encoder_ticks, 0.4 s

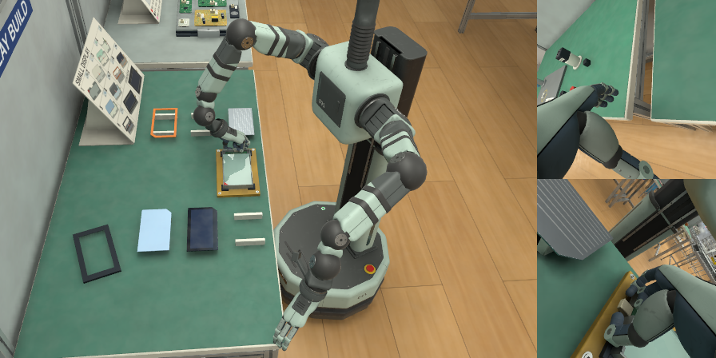R joints 122 -2 -5 99 -34 -57 -138, 377 -161 813, -3 2 -100, -93 37 4, 16, tips 14 18 90, 14 59 91, 5 35 57, -8 34 52. L joints 132 54 17 74 36 -13 -45, 538 527 877, -13 -6 -99, -92 -37 14, 81, tips 12 27 93, 18 -106 93, 3 -107 94, -10 -107 91. Torso joints 672. Base. Camera 912 1007 2004, -35 -60 -72, -89 46 4
3437,2022,1990,3170,1663,1401,479,16,14,18,90,14,59,91,5,35,57,-8,34,52,3547,2667,2241,2891,2454,1901,1534,81,12,27,93,18,-106,93,3,-107,94,-10,-107,91,672,0,0,2048

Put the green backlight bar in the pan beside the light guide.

3466,2022,1991,3185,1658,1389,487,18,13,18,90,14,60,92,5,38,68,-8,34,55,3549,2668,2241,2893,2454,1902,1533,81,12,27,93,18,-107,92,3,-106,95,-11,-107,91,672,0,0,2048
